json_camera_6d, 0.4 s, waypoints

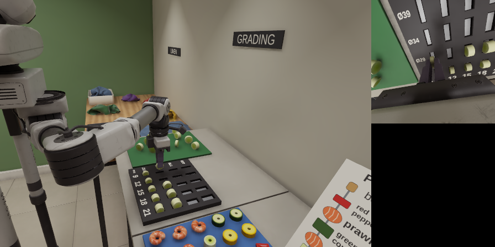R -98 150 827, -3 93 36, 37 34 -86, 8. Base. Camera 492, 3 -93 -36
{"arm": {"position": [-0.098, 0.150, 0.827], "rotation": [0.928, -0.106, 0.358, 0.372, 0.342, -0.863], "gripper": 0.008}, "base": [0.000, 0.000, 0.000]}

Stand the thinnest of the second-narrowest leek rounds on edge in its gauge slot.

{"arm": {"position": [-0.098, 0.167, 0.834], "rotation": [0.928, -0.104, 0.359, 0.372, 0.350, -0.860], "gripper": 0.008}, "base": [0.000, 0.000, 0.000]}
